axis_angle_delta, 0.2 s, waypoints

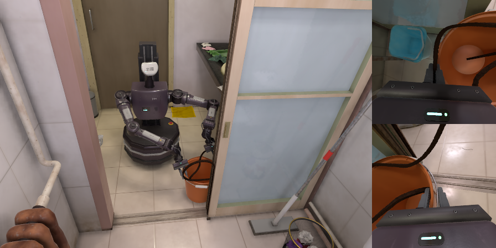R 601 235 242, 65 29 -70, 27 -95 -14, 20. L 513 482 340, 28 38 -88, 12 -93 -36, 4. Camera 1818 22 1556, -82 13 -56, 13 99 4

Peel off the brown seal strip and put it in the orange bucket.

right position: 0.0 0.0 0.0; rotation: 0.19 -0.61 -0.77 0.2; gripper: 1.5
left position: 1.6 -1.9 -1.5; rotation: -0.32 0.64 0.70 2.1; gripper: 0.0
